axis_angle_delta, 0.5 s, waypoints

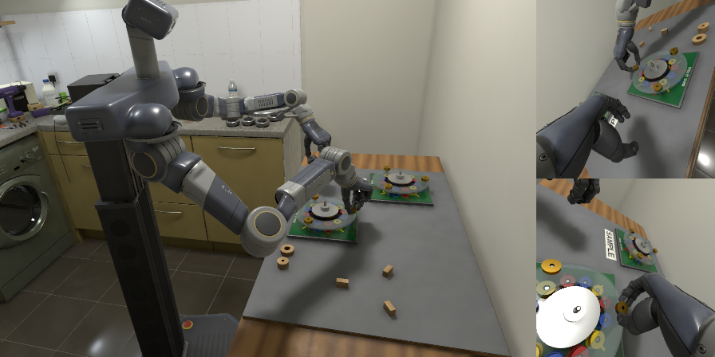R 586 -20 77, 0 -1 -100, 73 68 0, 17, tips 13 31 124, 24 63 125, 6 62 124, -9 40 58, -21 41 52. L 504 222 136, 0 0 -100, -64 77 0, 44, tips 16 -17 124, 23 -76 125, 6 -76 125, -9 -40 66, -21 -39 59. Base. Camera 345 -1016 707, -1 89 -45, 100 -2 -6

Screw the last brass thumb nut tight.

right position: 0.1 0.2 0.0; rotation: 0.01 0.00 -1.00 58.0; gripper: 0.2; thumb: 0.5 1.9 -0.6; index: -0.1 -0.9 -0.3; middle: 0.0 -0.6 -0.2; ring: -0.1 0.2 -0.2; little: 0.0 0.1 -0.1
left position: 0.0 0.0 0.0; gripper: 4.4; thumb: 0.0 0.0 0.0; index: 0.0 0.0 0.0; middle: 0.0 0.0 0.0; ring: 0.0 0.0 0.0; little: 0.1 0.0 0.0
base: 0.0 0.0 0.0
